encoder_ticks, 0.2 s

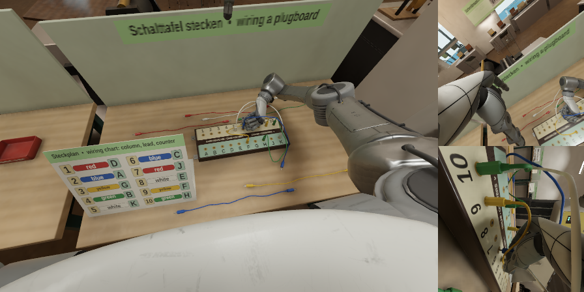R joints 58 38 -94 33 -31 102 -26, 584 -218 864, -3 80 -60, -100 0 5, 0, tips 18 39 122, 19 61 123, 7 49 68, -12 46 60. L joints 117 32 -69 85 -98 94 -102, 553 -106 1360, 0 0 -100, -100 0 0, 73, tips 9 10 133, 16 -112 134, 6 -47 80, -11 -44 71. Torso joints 815. Base. Head -10 59. Camera 123 -14 1497, 50 -9 -86, -18 -98 0
2703,2482,973,2421,1698,3208,1751,0,18,39,122,19,61,123,7,49,68,-12,46,60,3380,2409,1266,3010,936,3123,882,73,9,10,133,16,-112,134,6,-47,80,-11,-44,71,815,0,0,2048,1930,2720

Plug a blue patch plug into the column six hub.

2699,2473,970,2405,1698,3212,1744,0,20,61,113,23,40,112,7,49,68,-12,46,61,3380,2409,1266,3009,936,3122,882,74,9,10,133,16,-113,135,7,-47,81,-10,-43,72,815,0,0,2048,1930,2720
